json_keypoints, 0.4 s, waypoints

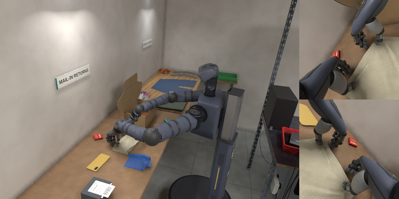R 564 256 827, -4 -2 -100, 87 50 -4, 32, tips 15 23 124, 21 70 125, 4 71 125, -12 71 121, -27 73 109. L 552 398 827, -3 2 -100, -94 34 3, 31, tips 15 -24 124, 21 -70 125, 4 -70 125, -13 -70 122, -28 -72 110. Base. Camera -299 1369 1742, 47 -78 -41, -85 -52 3
{"right": {"points": [568.4, 258.6, 946.8, 541.5, 243.4, 828.0, 586.6, 269.4, 825.8], "thumb": [14.9, 23.2, 124.0], "index": [20.9, 70.0, 125.3], "middle": [4.0, 70.7, 125.2], "ring": [-12.3, 71.0, 121.5], "little": [-27.2, 73.0, 109.1]}, "left": {"points": [555.2, 396.2, 946.5, 527.6, 406.9, 827.4, 575.7, 389.3, 825.7], "thumb": [14.8, -23.9, 124.3], "index": [20.7, -70.2, 125.4], "middle": [3.8, -70.0, 125.1], "ring": [-12.9, -70.1, 122.0], "little": [-28.0, -72.0, 109.6]}, "base": [0.0, 0.0, 0.000]}

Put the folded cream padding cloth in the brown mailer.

{"right": {"points": [567.9, 258.6, 936.2, 541.3, 243.5, 817.3, 586.0, 269.3, 815.3], "thumb": [15.0, 23.1, 124.0], "index": [21.0, 69.5, 125.3], "middle": [4.0, 71.2, 125.2], "ring": [-12.4, 71.6, 121.5], "little": [-27.5, 73.3, 109.1]}, "left": {"points": [554.7, 395.8, 935.5, 527.1, 406.6, 816.4, 575.5, 388.9, 814.7], "thumb": [15.0, -24.4, 124.4], "index": [20.7, -70.3, 125.4], "middle": [3.8, -70.1, 125.1], "little": [-28.0, -72.1, 109.6]}}
